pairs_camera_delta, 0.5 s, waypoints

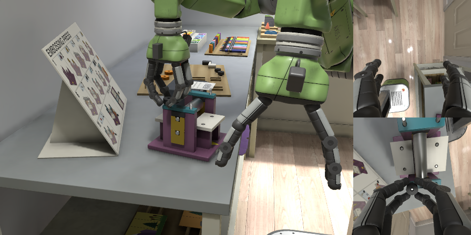R -19 -43 917, 0 93 36, 86 19 -47, 8, tips 19 -12 147, 18 12 146, -18 12 146, -18 -12 146. L 139 66 549, -13 98 16, -96 -17 24, 126, tips 18 74 147, 18 -74 147, -18 -74 147, -18 74 147. Base. Camera 1229, 0 -93 -36

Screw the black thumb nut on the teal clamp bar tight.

R: position x=+0 y=-1 z=+0 rotation rx=+0.2 ry=-56.9 rz=-22.6 thumb thumb_x=+0 thumb_y=+0 thumb_z=+0 index index_x=+0 index_y=+0 index_z=+0 middle middle_x=+0 middle_y=+0 middle_z=+0 ring ring_x=+0 ring_y=-1 ring_z=+0 | L: position x=+0 y=-1 z=+0 rotation rx=-0.1 ry=+0.0 rz=+0.0 | base forward=+0 left=+0 turn_left=+0.0
